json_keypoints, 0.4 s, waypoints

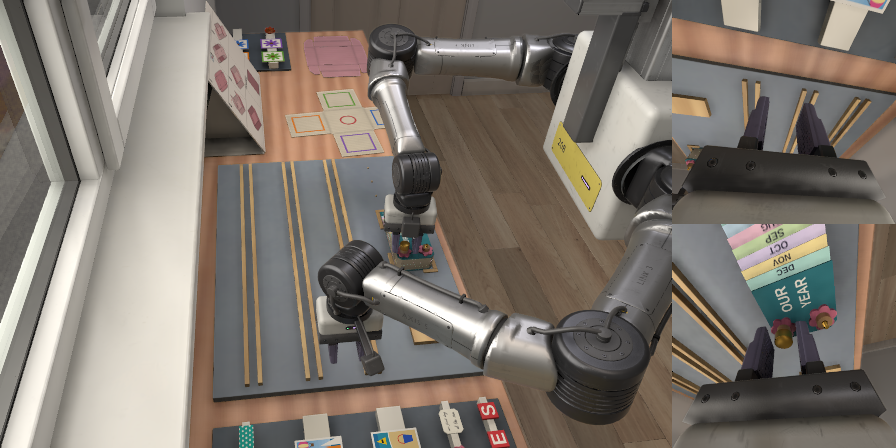R 409 41 79, 0 0 -100, -99 11 0, 29. L 553 318 115, 0 0 -100, 100 5 0, 35. Base. Camera 638 891 894, -8 -74 -66, -100 8 3
{"right": {"points": [408.4, 41.3, 198.9, 433.2, 38.7, 78.9, 384.4, 44.2, 78.8]}, "left": {"points": [553.1, 318.1, 234.5, 580.2, 319.5, 114.5, 525.7, 316.8, 114.6]}, "base": [0.0, 0.0, 0.000]}

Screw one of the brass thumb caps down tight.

{"right": {"points": [408.1, 41.3, 198.6, 424.4, 39.6, 78.7, 392.5, 43.3, 78.6]}, "left": {"points": [552.4, 318.7, 234.4, 580.1, 319.3, 114.5, 525.5, 316.6, 114.4]}, "base": [0.0, 0.3, 0.000]}
